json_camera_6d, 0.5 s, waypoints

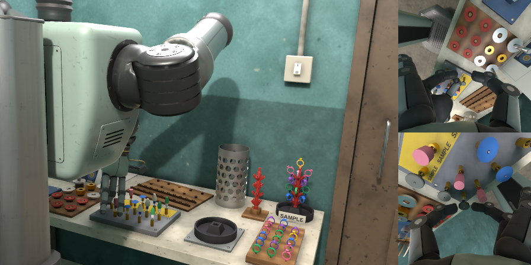R -272 198 1088, -28 96 9, 39 20 -90, 23, tips 0 -22 129, 23 100 131, 0 20 130, -23 100 131. L -358 86 1140, -5 99 12, -6 -13 99, 23, tips 0 21 129, 23 -99 132, 0 -20 130, -23 -102 130. Base. Camera 500, 5 -97 -22
{"right": {"position": [-0.272, 0.198, 1.088], "rotation": [0.875, 0.220, 0.430, 0.392, 0.196, -0.899], "gripper": 0.023, "thumb": [0.000, -0.022, 0.129], "index": [0.023, 0.100, 0.131], "middle": [0.000, 0.020, 0.130], "ring": [-0.023, 0.100, 0.131]}, "left": {"position": [-0.358, 0.086, 1.140], "rotation": [-0.997, -0.041, -0.062, -0.056, -0.127, 0.990], "gripper": 0.023, "thumb": [0.000, 0.021, 0.129], "index": [0.023, -0.099, 0.132], "middle": [0.000, -0.020, 0.130], "ring": [-0.023, -0.102, 0.130]}, "base": [0.000, 0.000, 0.000]}

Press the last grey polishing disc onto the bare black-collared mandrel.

{"right": {"position": [-0.271, 0.196, 1.087], "rotation": [0.875, 0.220, 0.431, 0.392, 0.200, -0.898], "gripper": 0.014, "thumb": [0.000, -0.017, 0.129], "index": [0.023, 0.103, 0.129], "middle": [0.000, 0.015, 0.130], "ring": [-0.023, 0.102, 0.130]}, "left": {"position": [-0.358, 0.086, 1.140], "rotation": [-0.997, -0.042, -0.062, -0.056, -0.127, 0.990], "gripper": 0.023, "thumb": [0.000, 0.021, 0.129], "index": [0.023, -0.103, 0.129], "middle": [0.000, -0.020, 0.131], "ring": [-0.023, -0.103, 0.129]}, "base": [0.000, 0.000, 0.000]}
